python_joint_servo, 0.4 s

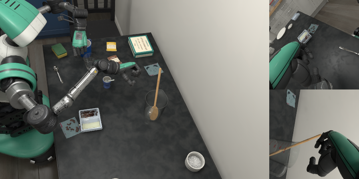R joints -32 113 74 106 62 -54 -14, 695 -330 246, 59 -56 -59, 71 71 4, 16, tips 17 25 106, 17 69 108, 7 43 74, -10 40 66, -21 39 60. L joints 113 35 -66 108 115 -80 -29, 447 -14 165, 0 0 -100, 27 96 0, 14, tips 17 -26 106, 17 -67 107, 6 -43 74, -10 -41 66, -22 -39 59. Torso joints 59. Camera 356 -1050 1214, 25 55 -79, 95 -28 11
right.servo_j([-0.550, 1.972, 1.289, 1.845, 1.082, -0.945, -0.246])
right.gripper.move(0.016)
right.move_thumb(0.017, 0.025, 0.106)
right.move_index(0.017, 0.069, 0.108)
right.move_middle(0.007, 0.043, 0.074)
right.move_ring(-0.010, 0.040, 0.066)
right.move_little(-0.021, 0.039, 0.060)
left.servo_j([1.973, 0.604, -1.146, 1.886, 2.007, -1.403, -0.501])
left.gripper.move(0.014)
left.move_thumb(0.017, -0.026, 0.106)
left.move_index(0.017, -0.067, 0.107)
left.move_middle(0.006, -0.043, 0.074)
left.move_ring(-0.010, -0.041, 0.066)
left.move_little(-0.022, -0.039, 0.059)
torso.move(0.059)

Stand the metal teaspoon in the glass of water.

right.servo_j([-0.552, 1.974, 1.290, 1.835, 1.084, -0.940, -0.255])
right.move_thumb(0.017, 0.024, 0.107)
right.move_index(0.017, 0.068, 0.108)
right.move_ring(-0.010, 0.041, 0.065)
left.servo_j([1.853, 0.503, -1.185, 1.901, 2.073, -1.512, -0.892])
left.move_middle(0.006, -0.043, 0.075)
left.move_ring(-0.010, -0.040, 0.066)
